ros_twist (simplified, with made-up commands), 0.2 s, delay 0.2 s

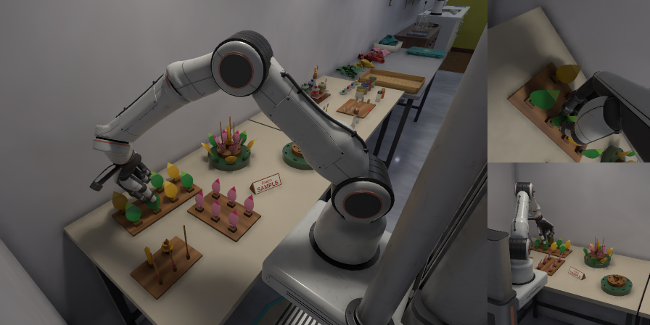R 657 188 68, -31 -38 -87, 94 3 -35, 0, tips 21 54 176, 34 74 178, 9 76 178, -14 57 93, -30 56 84. Base. Camera -41 508 698, 53 -62 -57, -76 -65 -1

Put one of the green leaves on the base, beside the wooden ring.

twist: {linear: {x: -0.014, y: 0.001, z: -0.001}, angular: {x: 0.00, y: 0.00, z: 0.00}}
gripper: {position: 0.000}
thumb: {thumb_x: 0.000, thumb_y: 0.000, thumb_z: 0.000}
index: {index_x: 0.001, index_y: -0.007, index_z: -0.003}
middle: {middle_x: 0.000, middle_y: -0.005, middle_z: 0.003}
ring: {ring_x: 0.000, ring_y: 0.000, ring_z: -0.017}
little: {little_x: 0.002, little_y: 0.001, little_z: -0.009}
cmd_vel: {linear: {x: 0.000, y: 0.000}, angular: {z: 0.00}}
